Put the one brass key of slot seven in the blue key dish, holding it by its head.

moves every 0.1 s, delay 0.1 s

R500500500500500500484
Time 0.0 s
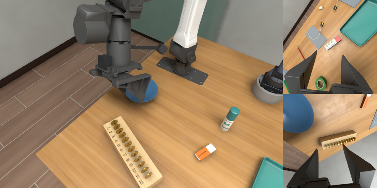C551 R494599330495589455564468430075 L631599244452581465504542591075

R500500494501501501500
R500501484503502503478
R499502470507504506500
R499503458509506508484
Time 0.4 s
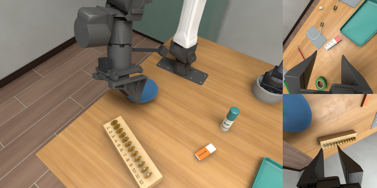C551 R494599326492590457563471428044 L631599244452581465504542591075

R500504449511507509500
R501507446512507510485
R501511452511506509500
R502516463509505507500
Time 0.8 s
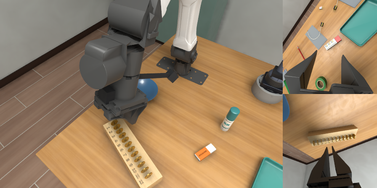C551 R494601308478593471559489420013 L631599244452581465504542591075

R502517475507504505500
R502516486505503503500
R501512494503502502500
R500507498
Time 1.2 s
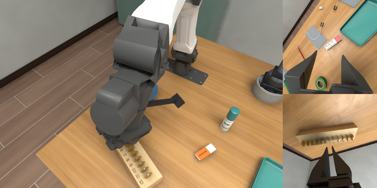C551 R495607299471593479556499417013 L631599244452581465504541591075

R499504499
hold
hold
R499502499
R498505499499503501500
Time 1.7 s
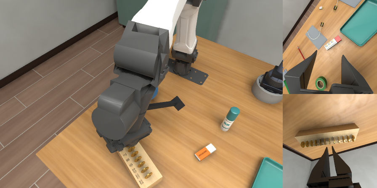C551 R495608299470593480556500417013 L631599244452581465504541591075

R497508498498505501500
R497511499498506501500
R498513498498505501500
R498515499498504501500
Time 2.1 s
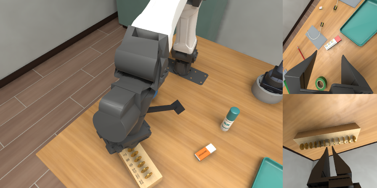C551 R494611299469593480552499415013 L631599244452581465504541591075

R498514499
R499512499
R499508500
R499505500
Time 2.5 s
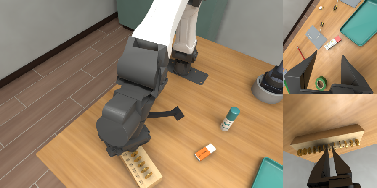C551 R494616298468592479550498413013 L631599244452581465504541591075

hold
hold
R499501500500500501487
hold
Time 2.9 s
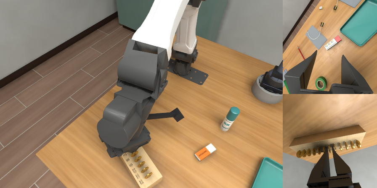C551 R494617298468592479550498413013 L631599244452581465504541591075

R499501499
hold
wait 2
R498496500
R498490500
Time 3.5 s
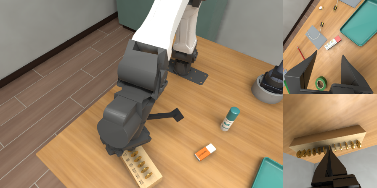C551 R494617298468592479550498413001 L631599244452581465504541591075

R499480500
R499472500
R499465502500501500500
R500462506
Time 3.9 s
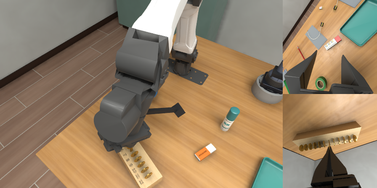C551 R494609298468592479550498413002 L631599244452581465504541591075

R501459516499501498500
R503457526497502497500
R504460536496502496500
R505467543496502496500
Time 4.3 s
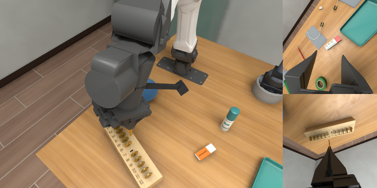C551 R494594305470593478548495412001 L631599244452581465504541591075

R507479549496502495500
R508489552496502495500
R508500554496502495500
R508509554497502495500
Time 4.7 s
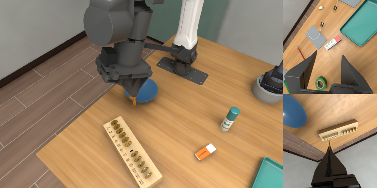C551 R496587320474593474545488412001 L631599244452581465504541591075

R507518552497502495500
R506525549496502495500
R505532543495502495500
R505537536495501496500
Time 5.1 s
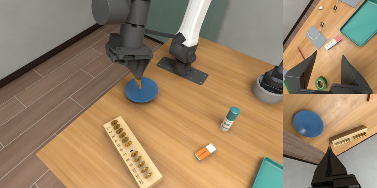C551 R499594342480593471541481411001 L631599244452581465504541591075

R504537527496501497500
R503533519497501497500
R502526512
R501519507
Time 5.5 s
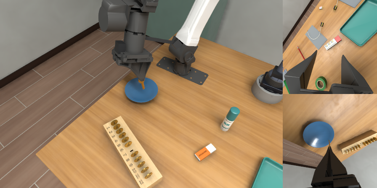C551 R500606351483593468538476411001 L631599244452581465504541591075

R500511503
R499506501
hold
hold
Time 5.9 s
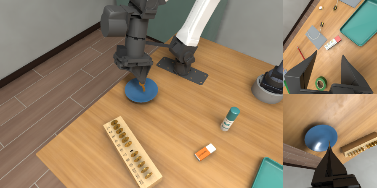C551 R500611354484593467538475411001 L631599244452581465504541591075

hold
R500505500
R500510501
R499514501
R499515500
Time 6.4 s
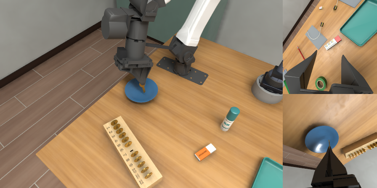C551 R500613354484593467538475411001 L631599244452581465504541591075

R499513500
R499510499
hold
hold
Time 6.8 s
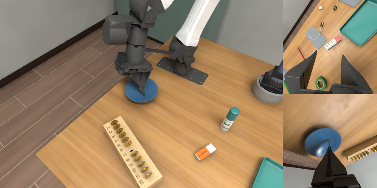C551 R500617354484593467538475411001 L631599244452581465504541591075

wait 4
R499502500500500500540
R499502500500500500540
R500501499500500501540
R499500499499500501540
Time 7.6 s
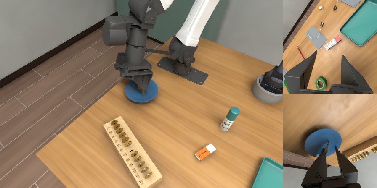C551 R500618354484593468538475411030 L631599244452581465504541591075

R498500500499500501532
R499500499
R499498499
R499491500
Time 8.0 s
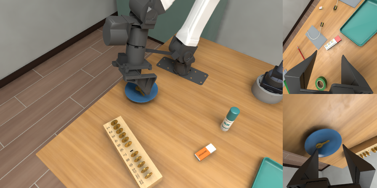C551 R500618354484593467538475411075 L631599244452581465504541591075

R501480501
R505464504
R509454506
R511453507
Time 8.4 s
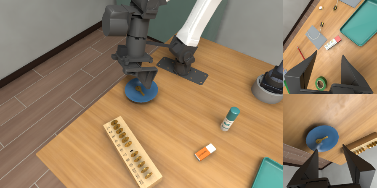C551 R501609355483593467538475411075 L631599244452581465504541591075

R510461506
R507471504
R504481502
R503489501
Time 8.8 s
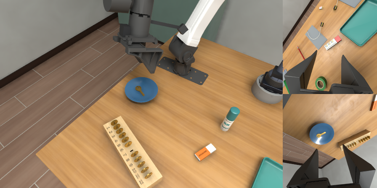C551 R503597357483593467538475411075 L631599244452581465504541591075

hold
hold
hold
hold
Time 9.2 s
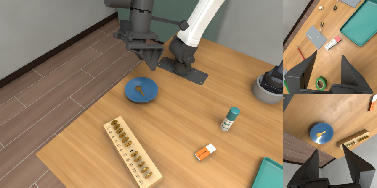C551 R504594357483593467538475411075 L631599244452581465504541591075

hold
hold
hold
hold
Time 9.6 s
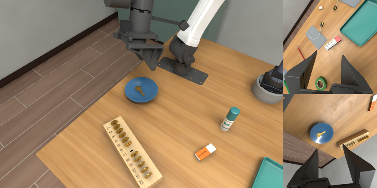C551 R504594357483593467538475411075 L631599244452581465504541591075

hold
hold
hold
hold
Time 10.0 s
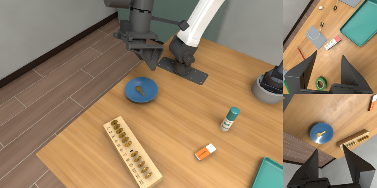C551 R504594357483593467538475411075 L631599244452581465504541591075

done
